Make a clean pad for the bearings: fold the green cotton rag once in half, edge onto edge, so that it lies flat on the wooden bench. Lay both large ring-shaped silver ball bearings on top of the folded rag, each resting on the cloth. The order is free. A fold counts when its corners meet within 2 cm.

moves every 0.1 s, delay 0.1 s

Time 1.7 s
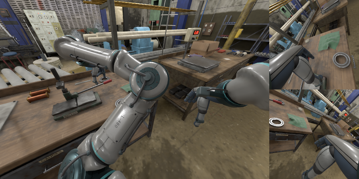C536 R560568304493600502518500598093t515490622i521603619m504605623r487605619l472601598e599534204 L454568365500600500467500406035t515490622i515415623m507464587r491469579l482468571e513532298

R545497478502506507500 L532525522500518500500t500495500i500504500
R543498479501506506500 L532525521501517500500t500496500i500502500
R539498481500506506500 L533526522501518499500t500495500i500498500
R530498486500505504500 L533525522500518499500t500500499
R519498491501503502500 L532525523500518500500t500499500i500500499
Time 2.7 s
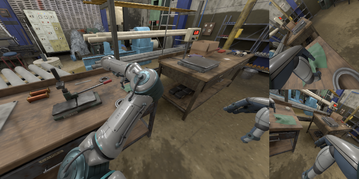C536 R586566291480598507532500595093t515490622i521603619m504605623r487605619l472601598e607546183 L491596389500600499414500449021t515480622i515425623m507464587r491469578l482468571e513542308

R500500499500500501500 L532525522501517500500i500497500m500500501
L529526520500515500500
L523528516500513500500
L514529510501508499500
L505528504501503499500
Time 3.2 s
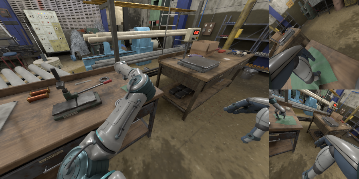C536 R586566291479598507532500595093t515490622i521603619m504605623r487605619l472601598e607546183 L506611400500600499403499475020t515479622i516425623m507464587r491469578l482468570e509551318

L501523500
R500500500 L500516499
L500512500
L500509500
L499506500
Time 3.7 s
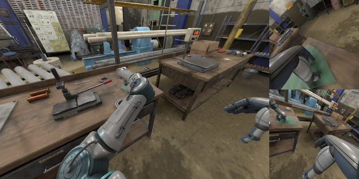C536 R586566291479598507532500595093t515490622i521603619m504605623r487605619l472601598e607546183 L506621400500600500403500477020t515479622i516425623m507464587r491469578l482468570e510556320

hold
L500501500
hold
hold
L500502500t500501501
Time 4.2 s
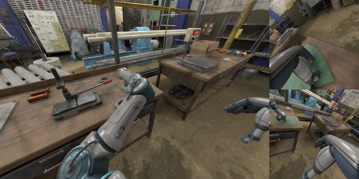C536 R586566291479598507532500595093t515490622i521603619m504605623r487605619l472601598e607546183 L506621400500600500403500477020t515479622i516425623m507464587r491469578l482468570e510557320

L500504500
L500505500
Lt501502500
hold
hold
